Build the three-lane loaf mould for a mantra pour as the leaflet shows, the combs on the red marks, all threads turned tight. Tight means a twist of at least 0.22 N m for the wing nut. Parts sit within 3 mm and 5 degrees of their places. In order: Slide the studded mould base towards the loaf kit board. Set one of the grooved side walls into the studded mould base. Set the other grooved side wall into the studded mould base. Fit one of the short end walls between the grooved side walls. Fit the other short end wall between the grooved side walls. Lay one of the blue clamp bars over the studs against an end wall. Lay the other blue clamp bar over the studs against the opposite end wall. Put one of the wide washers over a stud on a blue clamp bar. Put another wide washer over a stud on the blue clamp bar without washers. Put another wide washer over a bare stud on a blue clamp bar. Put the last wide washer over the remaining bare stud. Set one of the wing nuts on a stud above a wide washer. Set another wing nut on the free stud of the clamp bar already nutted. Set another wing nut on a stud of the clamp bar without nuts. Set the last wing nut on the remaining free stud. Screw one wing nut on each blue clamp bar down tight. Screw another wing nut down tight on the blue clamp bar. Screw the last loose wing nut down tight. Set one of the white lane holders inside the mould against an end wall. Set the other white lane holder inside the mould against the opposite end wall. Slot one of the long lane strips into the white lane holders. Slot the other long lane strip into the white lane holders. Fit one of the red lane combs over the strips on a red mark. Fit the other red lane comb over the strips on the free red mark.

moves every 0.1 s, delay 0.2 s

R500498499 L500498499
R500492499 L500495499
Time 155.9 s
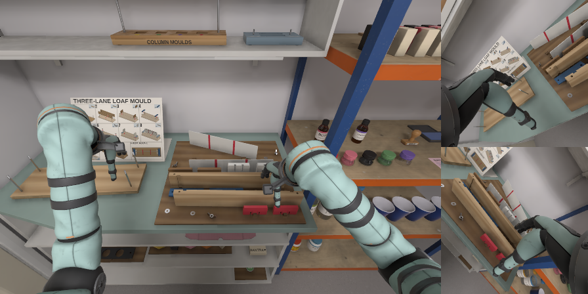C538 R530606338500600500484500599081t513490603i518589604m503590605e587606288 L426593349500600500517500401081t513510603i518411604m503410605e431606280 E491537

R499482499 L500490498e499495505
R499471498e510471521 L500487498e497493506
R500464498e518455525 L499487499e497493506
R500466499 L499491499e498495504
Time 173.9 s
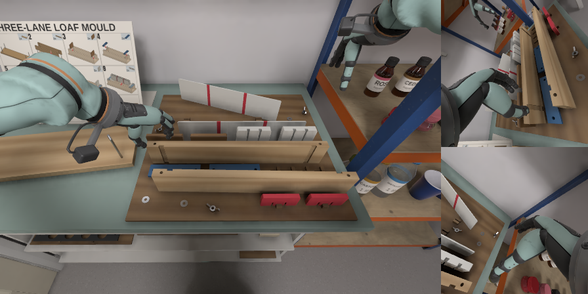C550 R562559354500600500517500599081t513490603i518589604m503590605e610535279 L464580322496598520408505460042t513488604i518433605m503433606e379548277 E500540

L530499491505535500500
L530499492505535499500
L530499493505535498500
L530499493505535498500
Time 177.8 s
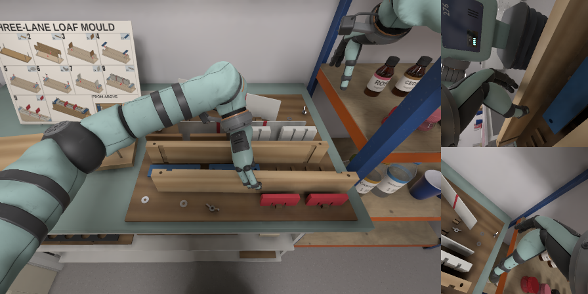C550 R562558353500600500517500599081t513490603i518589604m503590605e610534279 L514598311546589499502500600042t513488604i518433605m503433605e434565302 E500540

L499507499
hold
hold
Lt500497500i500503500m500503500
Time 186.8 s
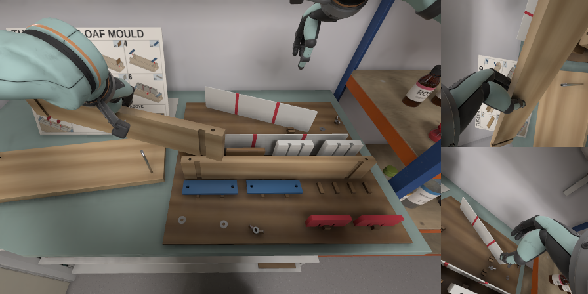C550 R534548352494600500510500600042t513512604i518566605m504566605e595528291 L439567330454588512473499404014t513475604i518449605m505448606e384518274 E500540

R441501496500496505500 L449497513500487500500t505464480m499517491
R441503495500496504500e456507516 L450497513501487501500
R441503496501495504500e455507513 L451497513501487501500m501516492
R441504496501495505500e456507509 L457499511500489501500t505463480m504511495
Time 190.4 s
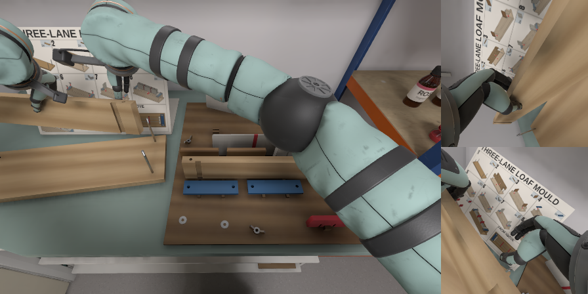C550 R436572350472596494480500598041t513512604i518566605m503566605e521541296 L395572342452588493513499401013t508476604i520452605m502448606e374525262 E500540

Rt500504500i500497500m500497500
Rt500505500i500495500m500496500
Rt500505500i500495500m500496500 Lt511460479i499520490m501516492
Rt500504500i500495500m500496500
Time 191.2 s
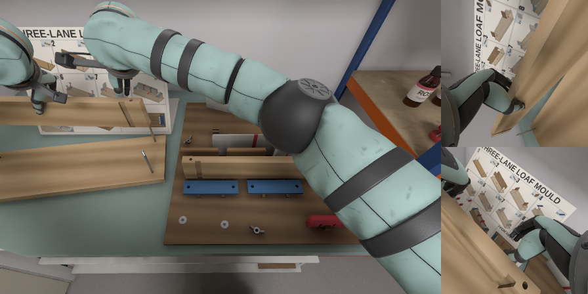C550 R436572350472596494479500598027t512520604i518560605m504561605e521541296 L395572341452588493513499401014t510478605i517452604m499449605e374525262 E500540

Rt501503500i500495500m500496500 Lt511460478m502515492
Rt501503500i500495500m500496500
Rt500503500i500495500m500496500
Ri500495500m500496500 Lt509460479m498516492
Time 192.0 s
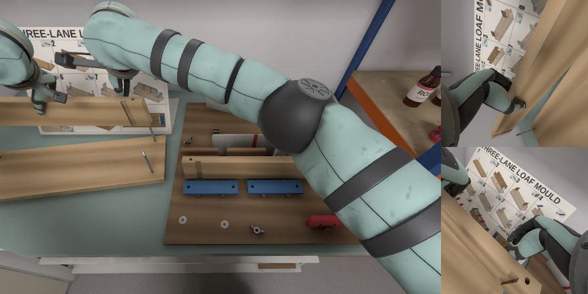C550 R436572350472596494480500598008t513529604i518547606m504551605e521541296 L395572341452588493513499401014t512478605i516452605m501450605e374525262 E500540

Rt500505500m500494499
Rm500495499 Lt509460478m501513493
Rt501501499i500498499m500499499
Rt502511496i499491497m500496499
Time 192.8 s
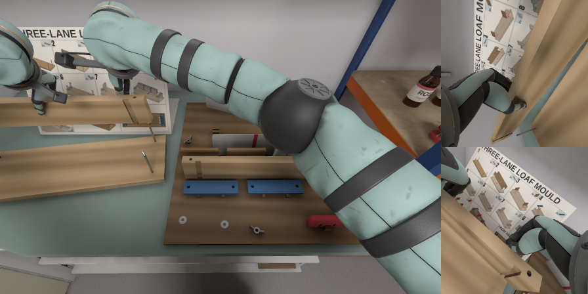C550 R436572350472596494480500598000t512537604i518542605m503542605e521541296 L395572341452588493513499401014t513478605i516452605m501451605e374525262 E500540

R502478498i500497499
R502478497t501502499
R502480495
R502484495t501502499m500500499 Lt505461478i500522488m500513493
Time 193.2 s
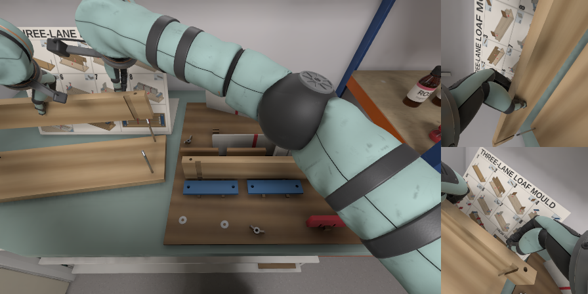C550 R436565350472596494480500598000t512535604i518542606m503542605e519537295 L395572341452588492513499401014t514477605i516451605m504450605e374525262 E500540

R502490496t501494500i500506501m500508501
Rt500482501i501519502m500516501 Lt499464480i500527486m501512494
Rt500476500i501525500m500524500 Lt496466482m502509496
Rt500480500i500518499m500518500 Lt494466482
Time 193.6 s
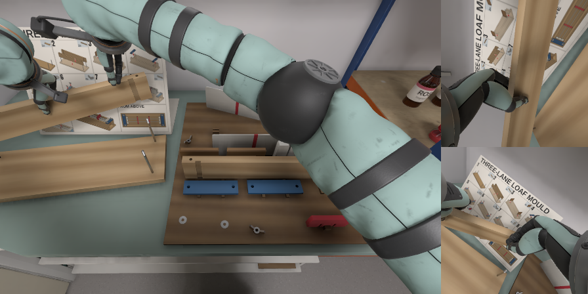C550 R436560349472596494480500598000t512533604i518544606m503546605e519535295 L395572342452588492514499401010t523473603i517447606m502453604e374525262 E500540

Ri499512498m500513499 Lt493466482m501510495
Rm500506500
hold
Rm500501500 Lt493466482m501511494
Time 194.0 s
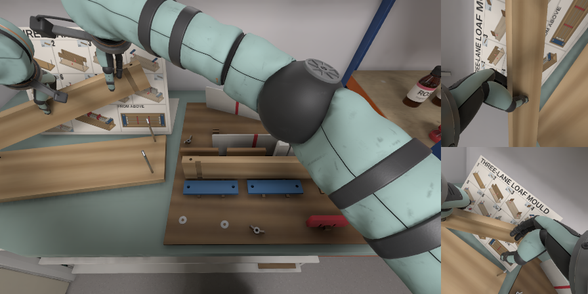C550 R436560349472596494480500598041t512512604i518565606m503566605e519535295 L395572342452588492514499401011t522473604i517447606m503452605e374525262 E500540

hold
hold
Lt494465481m501513493
hold
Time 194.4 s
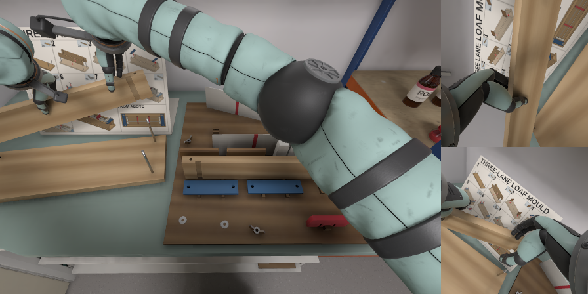C550 R436560349472596494480500598046t512510604i518569605m503569605e519535295 L395572342452588492514499401012t518474604i517448606m503450605e374525262 E500540

Li498526487m501515492
hold
Rt501497500i500503500m500503500
Rt501491500i500509500m500509500 L502497499500501501500i497523488
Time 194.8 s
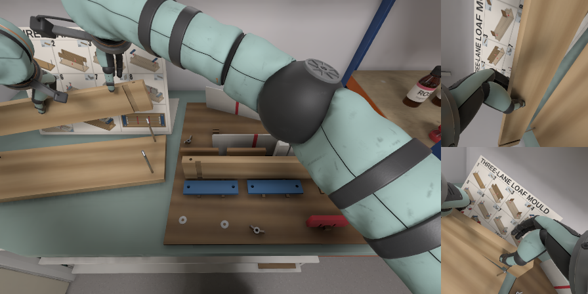C550 R436560349472596494480500598046t512510604i518569605m503569605e519535295 L395572341452588492514499401013t512474604i519449606m503448606e374525262 E500540

R502497497t500486500i500514500m500514500
Rt500486500m500514500 L502497499500500502500
R503497497i500509500 L502497499500500502500
R503497496 L502497499500501502500
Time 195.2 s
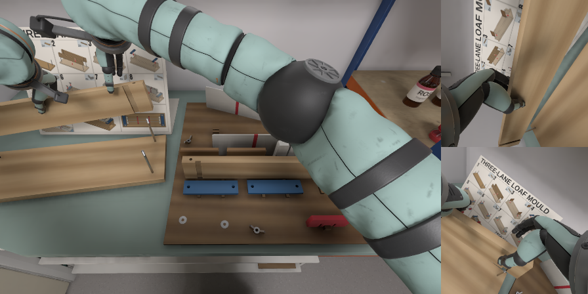C550 R436560349472596494480500598061t513503604i518577606m503576605e519535295 L395572342452587492514499401014t512474604i519449606m503448606e374525262 E500540

R502497496
R502497497 L502497498500500502500
R502497497 L502497498500500502500
L502497499500501502500
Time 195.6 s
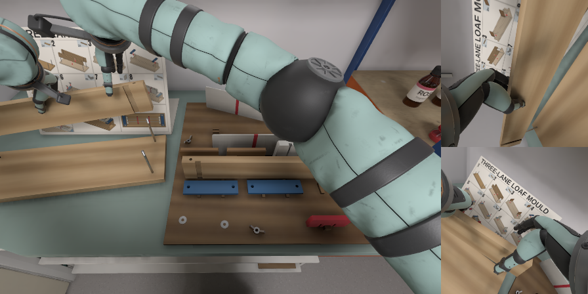C550 R436559348472596494480500598080t513493604i518586605m503585605e520534295 L395572342449586492514499401014t512474604i519449605m503448606e375525263 E500540

hold
L502497499500500502500
hold
Lt504465482m501518491
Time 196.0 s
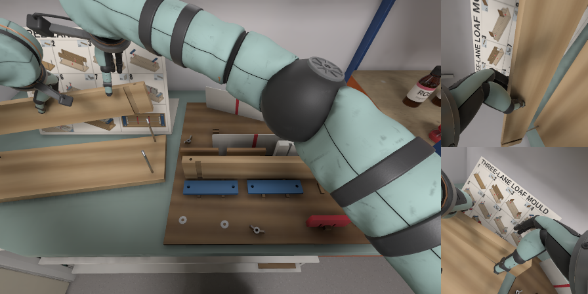C550 R437559348472596494480500598080t513493604i518586605m503585605e520534295 L395572342447584492514499401014t511474604i519449605m503447606e375525264 E500540

hold
Lt508464482i497521490m502520490
Lt508464481m504518491
hold
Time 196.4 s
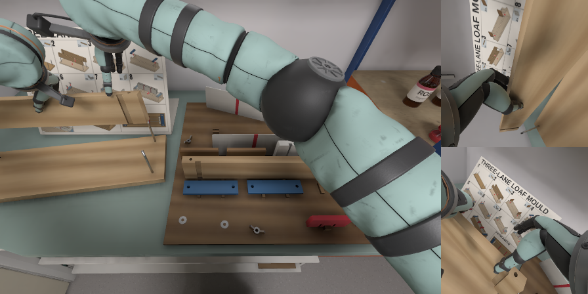C550 R437559348472596494480500598080t513493604i518586605m503585605e520534295 L395572342446584492514499401014t508475604i519451605m500447606e375525264 E500540

hold
hold
hold
hold
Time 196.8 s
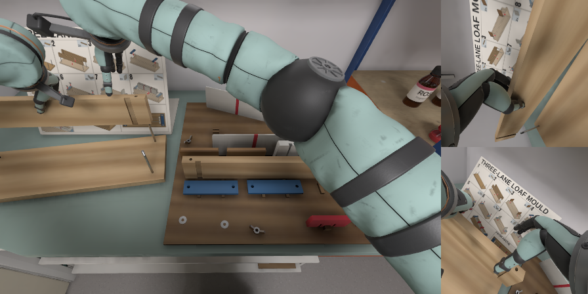C550 R437559348472596494480500598080t513493604i518586605m503585605e520534295 L395572342446584492514499401014t511476604i519450605m503448606e375525264 E500540

R502505495500503501500
R503512493500506501500
R503516494500506500500
R502519496e501507501 Lt506463481i497522489
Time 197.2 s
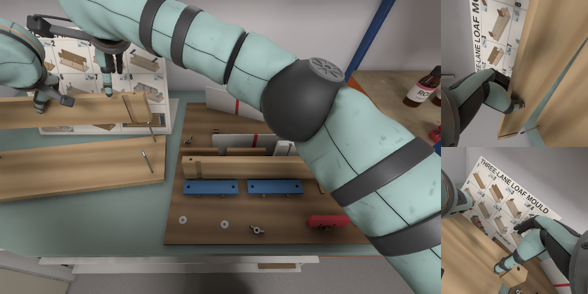C550 R437561348471595495483500598080t513493604i518586605m503585605e521536296 L395572342446584492514499401014t511475604i519450605m503448606e375525264 E500540

R501518496500501500500
R502514497
R502507498
hold
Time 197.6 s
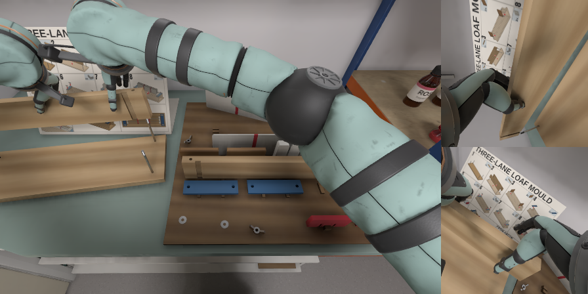C550 R437569346471596496487500599080t513493604i518586605m503585605e523539297 L395572342446584492514499401014t512476604i519450605m503448606e375525264 E500540

hold
Rt500504500i500499500m500497500
Rt500506500i500497500m500495500
Ri500497500m500495500
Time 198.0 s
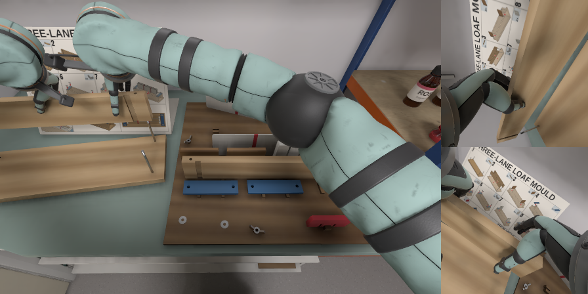C550 R437571346471596496487500599080t513493604i518586605m503585605e523540297 L395572342446584492514499401014t512476604i519450605m503448606e375525264 E500540

Rt500505500i500496500m500495500
Rt500505500i500496500m500495500 Lt506463480i498523488
Rt500505500i500496500m500495500
Rt500505500i500497500m500495500
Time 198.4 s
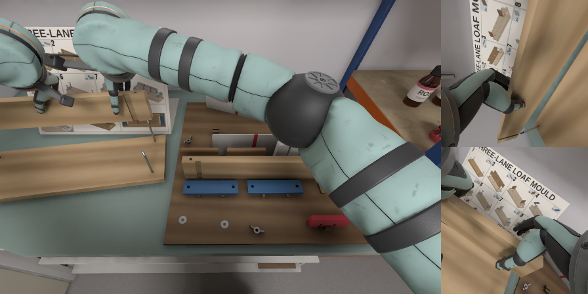C550 R437571346471596496487500599068t513500604i518581606m503580605e523540297 L395572342446584492514499401014t512476604i519450605m503448606e375525264 E500540

Rt500505500i500496500m500495500
Rt500505500m500495500
Rt500505500i500496500m500495500
Rt500504500i500496500m500499500
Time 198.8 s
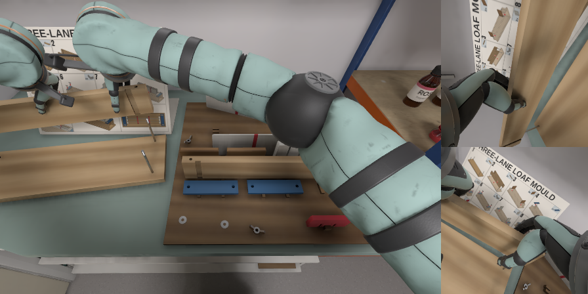C550 R437571346471596496487500599056t513506604i518576606m503573605e523540297 L395572342446584492514499401013t515476604i517450605m503450605e375525264 E500540

Rt500504500m500501500
Rt500504500i500496500m500502500
Rt500504500i500496500
Rt500504500i500496500
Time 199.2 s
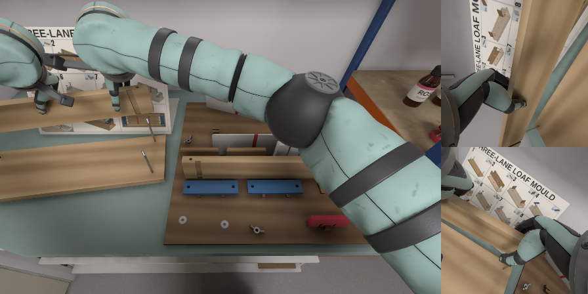C550 R437571346471596496487500599048t513511604i517572606m503572605e523540297 L395572342446584492514499401013t515476604i517450605m503450605e375525264 E500540

Rt500504500i500496500 Lt502462480m502514493
Ri500496500
Rt500503500i500495500
Rt500503500i500495500
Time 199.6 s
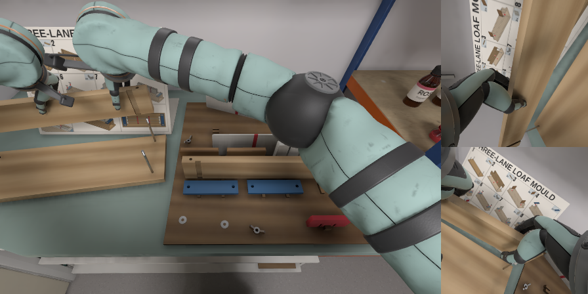C550 R437571346471596496487500599042t513515604i517567606m503573605e523540297 L395572342446584492514499401013t515476605i517450605m506450605e375525264 E500540

Rt500503500i500494500
Rt500503500i500494500
Rt500503500i500493500
Rt500503500i500493500
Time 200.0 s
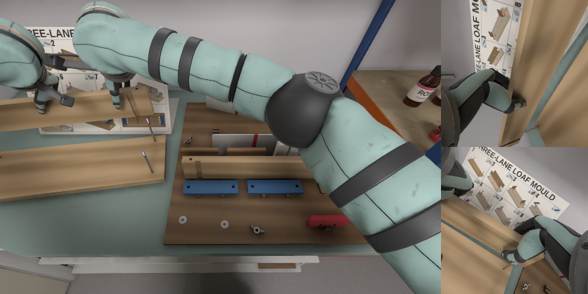C550 R437571346471596496487500599037t513518605i517562606m503573605e523540297 L395572342446584492514499401013t514476605i517450605m507450605e375525264 E500540

Rt500503500i500493500 Lt502463480m498516492
Rt500503500i500493499
Rt500504500i500493499
Rt500499500i500494500 Lm495517491
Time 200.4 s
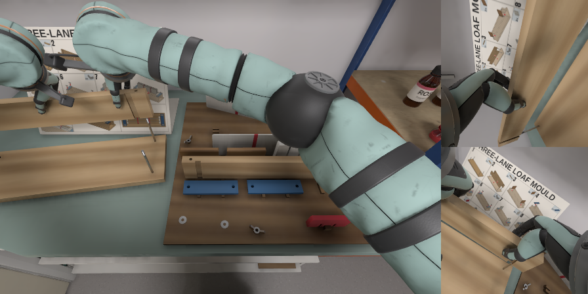C550 R437571346471596496487500599029t513521605i517553606m503573605e523540297 L395572342446584492514499401013t513476604i518450605m509450605e375525264 E500540

Rt500507498i500495498m500497500
Rt502522492i499486494m500492499
Rt504536483i499479489m500487498 Lt505462481
Rt504536481i499476487m500488497
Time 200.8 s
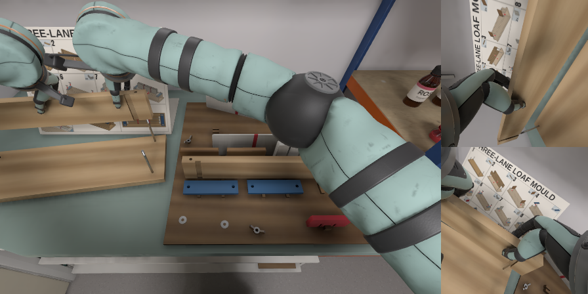C550 R437571346471596496487500599027t513521605i518550606m503571605e522540297 L395572342446584492514499401013t512476604i518451605m508450605e375525264 E500540

Rt504534483i499472486m500491498
Ri499469485m500494499
Rm500497500 Lt505462479m496517490
Ri498468484
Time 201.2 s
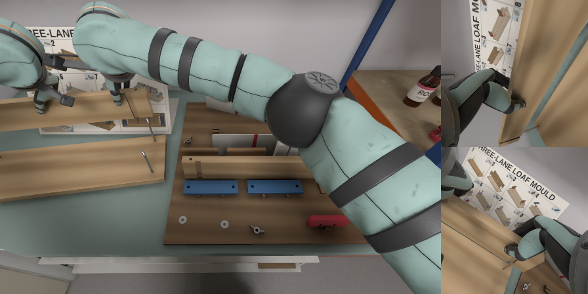C550 R437571346471596496487500599015t513528603i518554606m503557602e522540297 L395572342446584491514499401014t513476605i518450605m508450605e375525264 E500540

R502499498
Lt506462480m499516492
R502498498
hold
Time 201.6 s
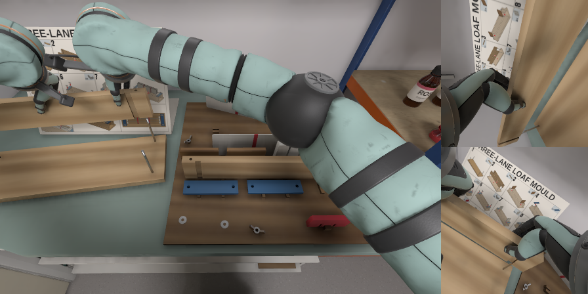C550 R437571347471596496487500599015t513527603i518553606m503556603e522540297 L395572342446584491514499401014t512476604i517450605m505450605e375525264 E500540

Lm496518490
hold
hold
R501501499502499501500 L501498499502500501500t506462480m498516491
R501503499504499501500 L501500499504499501500
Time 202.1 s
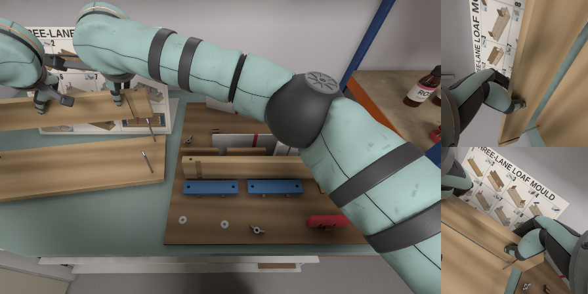C550 R437571347471596496488500599015t513527603i518553606m503556603e522540297 L395572342446584491514499401014t513476604i517450605m506450605e375525264 E500540

R501503499504499501500 L501501499504499501500i499523488m499515492
R502503500503499501500 L501501500504499501500m501512494
R502501499502499501500 Lm502511495
L502497499501500501500i498521489
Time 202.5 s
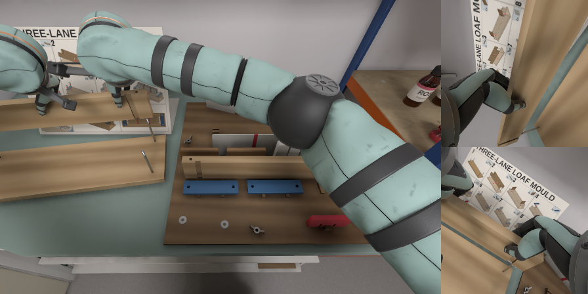C550 R436572347470595501487495599015t513527603i518553606m503556603e524541298 L395573342445584494514503401013t512476604i517450605m501450605e375525264 E500540

hold
hold
hold
R501499498 L501498499
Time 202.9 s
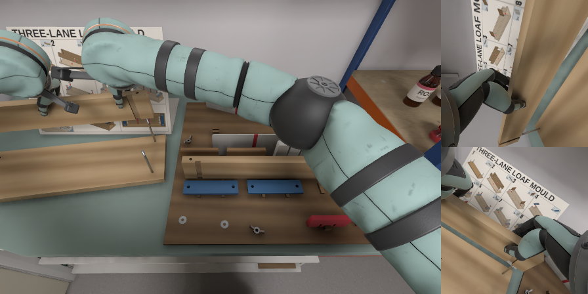C550 R437573348469595502487493599015t513527603i518553606m503556603e524542298 L395574342444583496514505401014t513476604i519450605m502449605e375526264 E500540

R501502498 L501501499
R501504498499500499500 L501502499500500500500
R501504498 L501502499
R502503498i498468482m500499499 L502502499
R502504498 L502503499500500500500t506462479m502513494
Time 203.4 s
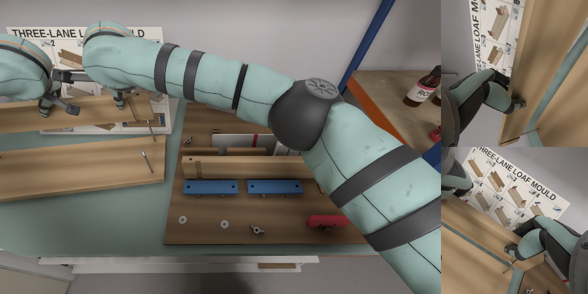C550 R436575347470595502487494599015t513527603i518553606m503556603e524542298 L394575342444583496514504401014t513476604i519450605m502449605e375526264 E500540

R502504499 L501502499
R502503499 L501502499
R502503498 L502502499
R502503498 L502502499
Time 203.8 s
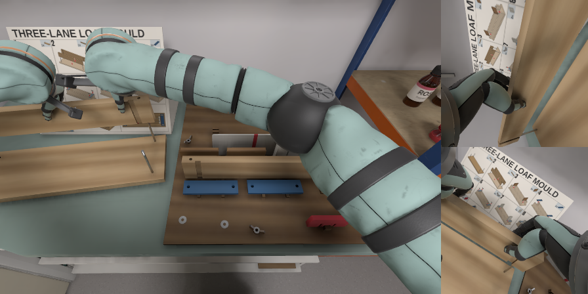C550 R436577348470595501487494599015t513527604i518553606m503556602e524544298 L394578342445583496514504401014t513476604i519450605m502449605e375527264 E500540

R502503498 L501502499
R501503498 L501502499
R501501498 L501501499
hold
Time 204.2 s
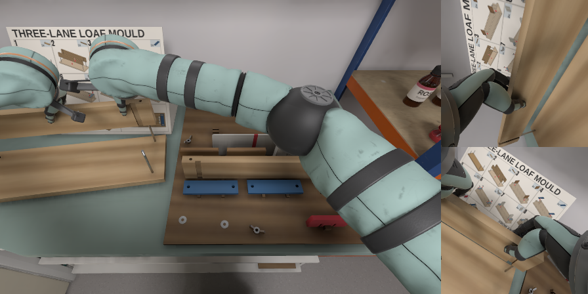C550 R436580348470595502487494599015t513527604i518553606m503556602e524545298 L394580342445583496514504401014t513476604i519450605m502449606e375528265 E500540

hold
hold
R502508497 L502507498
R502519497 L502517498501500500500
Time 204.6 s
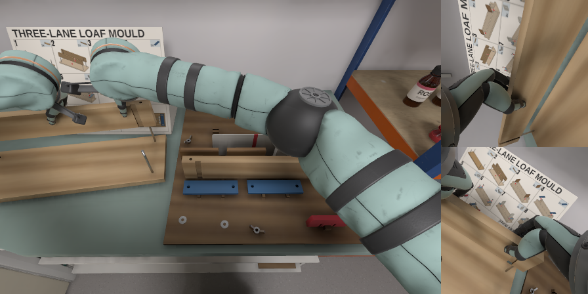C550 R436580348470595501487494599015t513527604i518553606m503556602e524545298 L394581342445583496514504401014t513476604i519450605m502449606e375528265 E500540

R502524498501499500500 L501523499
R501524498 L501523499
R502522498 L501521498501499499500
R502519498 L502518498
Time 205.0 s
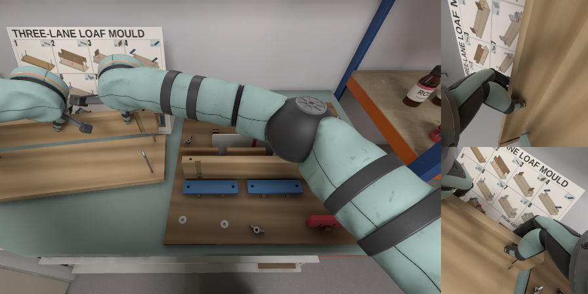C550 R436589348470595502487493599015t513527604i518553606m503556602e524551298 L394590342445583496514505401014t513476604i519450605m502449606e375532267 E500540

R502513498 L502513498
R502508498 L501507498t505462480m502514493
R501503498 L501502499
hold
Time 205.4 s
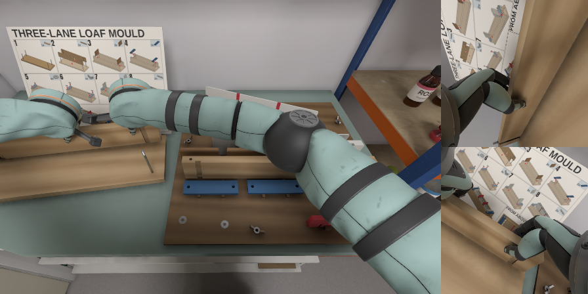C550 R436597347470595502486493599015t513527604i518553606m503556602e524555298 L395598342445584496515505401014t513476604i519450605m502449606e375535268 E500540

Rt505532484 L501499499
L501499499
L501497500
hold
L501498499
